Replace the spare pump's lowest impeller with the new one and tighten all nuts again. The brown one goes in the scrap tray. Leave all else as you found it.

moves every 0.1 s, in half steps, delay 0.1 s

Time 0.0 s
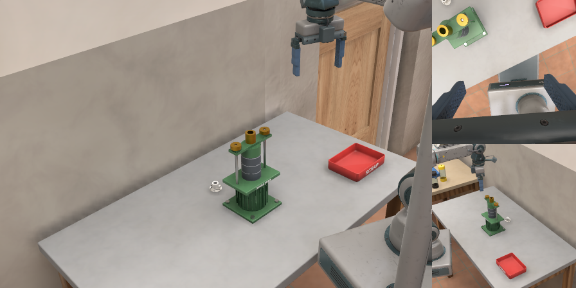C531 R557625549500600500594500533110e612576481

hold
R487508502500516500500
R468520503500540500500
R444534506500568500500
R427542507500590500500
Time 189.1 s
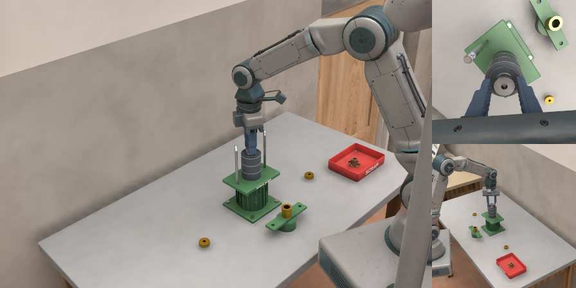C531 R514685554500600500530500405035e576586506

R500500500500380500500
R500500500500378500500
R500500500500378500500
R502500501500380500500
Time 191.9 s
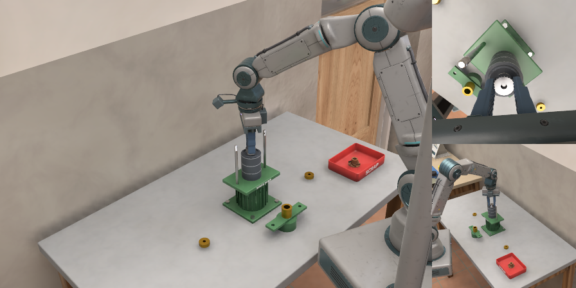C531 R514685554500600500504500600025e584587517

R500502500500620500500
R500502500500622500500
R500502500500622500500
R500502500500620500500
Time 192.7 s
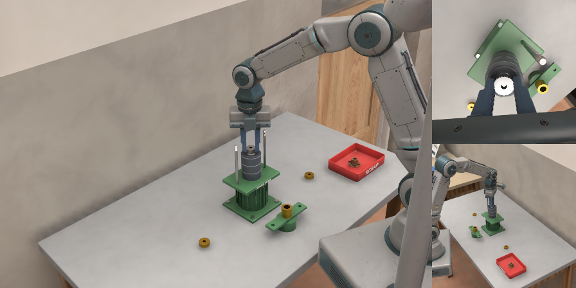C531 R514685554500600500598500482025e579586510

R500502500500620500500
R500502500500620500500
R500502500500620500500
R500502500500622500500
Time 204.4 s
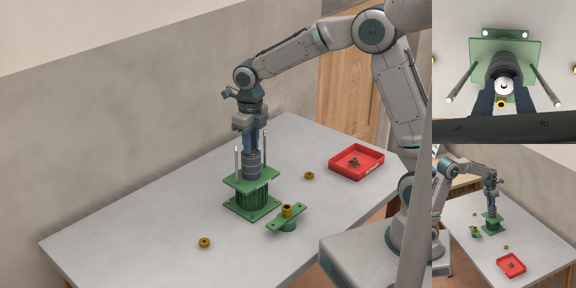C531 R514685554500600500572500569025e581587514

R499502502500622500500
R499502502500624500500
R499502502500616500500
R499502502500576500500
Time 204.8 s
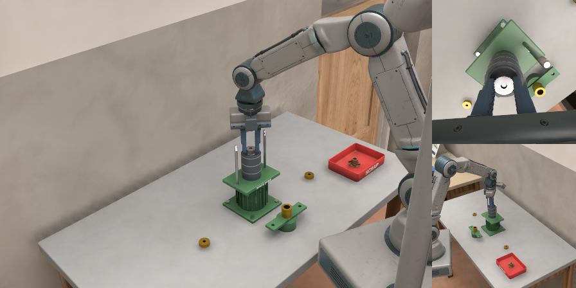C531 R514685554500600500599500490025e579586510

hold
R500502500500508500500
hold
R500502500500508500500
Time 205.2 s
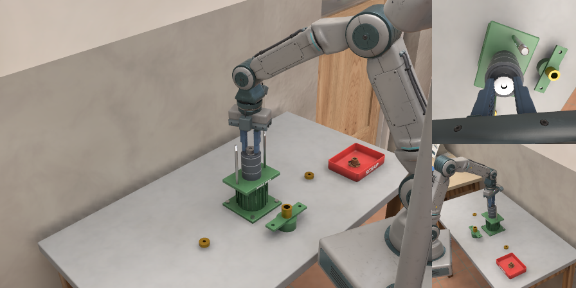C531 R514685554500600500591500459025e578586508

R500502500500534500500
R500502500500564500500
R500502500500580500500
R500502500500578500500
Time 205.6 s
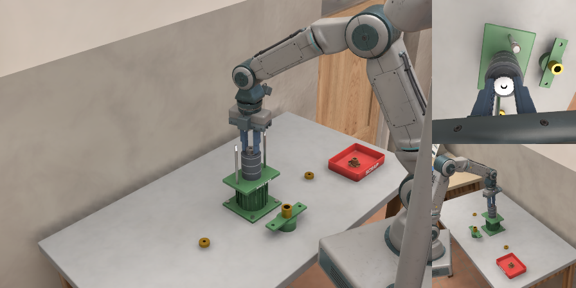C531 R514685554500600500581500442026e577586508

R500502500500552500500
hold
hold
hold
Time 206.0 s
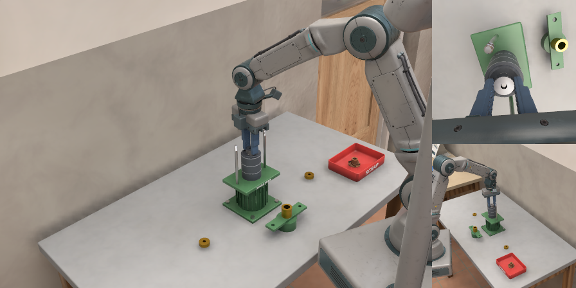C531 R514685554500600500555500416027e576586506

R500502500500502500515
hold
hold
hold
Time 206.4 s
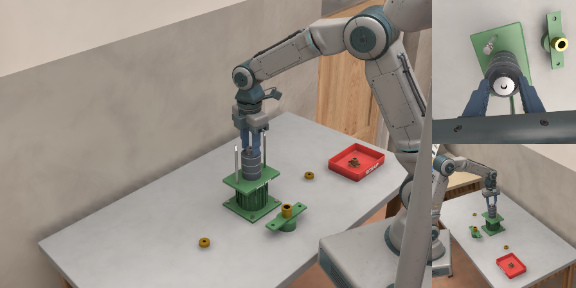C531 R514686554500600500554500416042e576586506

R502486501
R500462500
R515452484500480500506
R540466456500444500500
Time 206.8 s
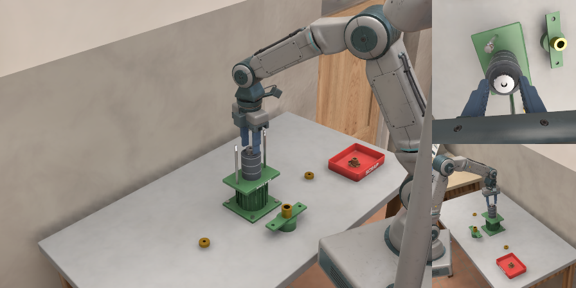C531 R514682554500600500554500416042e577586505

R564492434500416500500
R570518425500406500500
R565542430500404500500
R557560436500404500500
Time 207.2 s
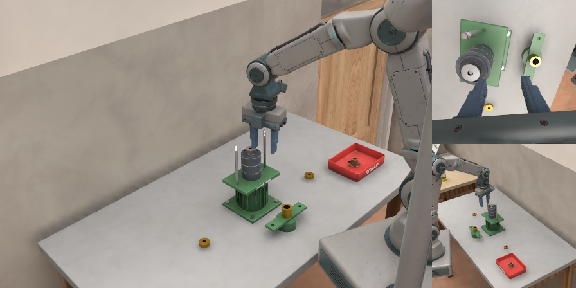C531 R524680542500600500588501452048e589580498

R550574446501404498500
R540586458501404498500
R528592471498410499500
R518588482498418499500
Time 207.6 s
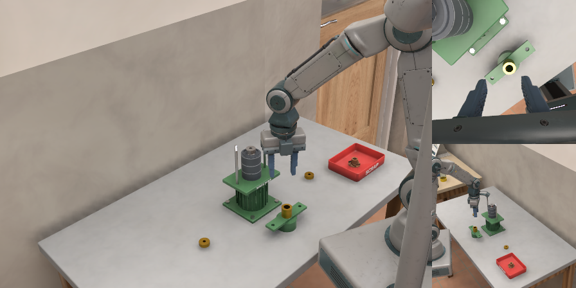C531 R534694530500600501598500519048e592579495

R509572490500434500500
R504554495500450500500
R501534498500468500500
hold
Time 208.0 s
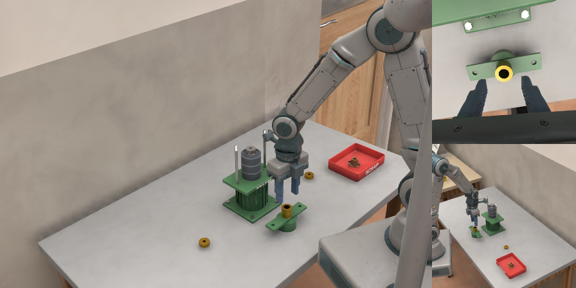C531 R537710528500600500578500563048e585582502

R500502500
hold
hold
R500520500
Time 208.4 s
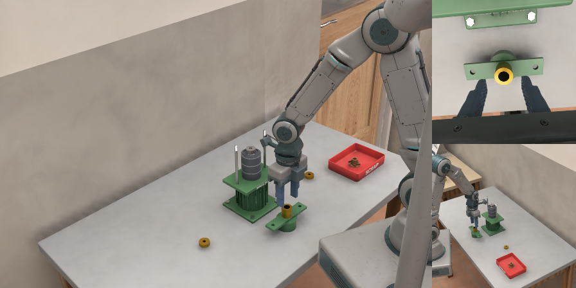C531 R537712528500600500574500567048e584583504

R501540498
R501550498
R500544500
R502532501
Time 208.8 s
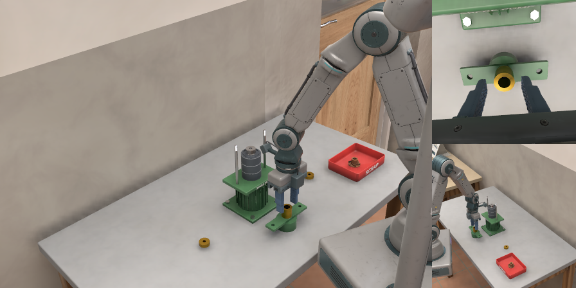C531 R537718528500600500574500567048e580585507

R500524500
R500512500
hold
hold
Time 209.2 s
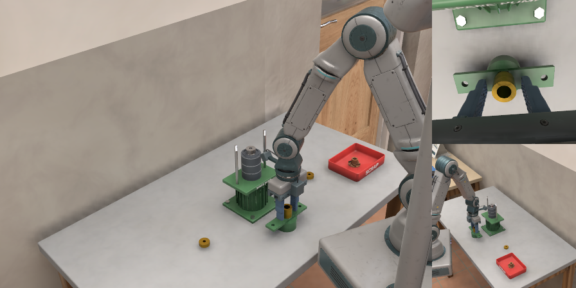C531 R537723527500600500574500567048e576588510

R500500500500500500460
R500500500500500500460
R500500500500500500470
hold
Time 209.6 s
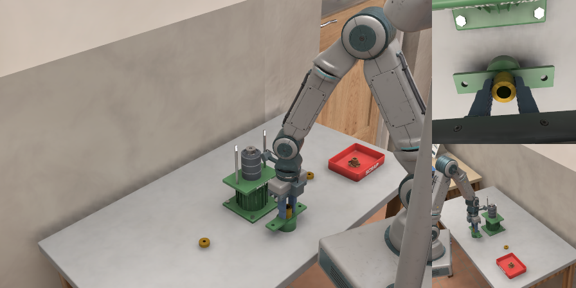C531 R537723528500600500574500567029e576588509

R500496500
R500472500
R499444502
R499412504
R496394505
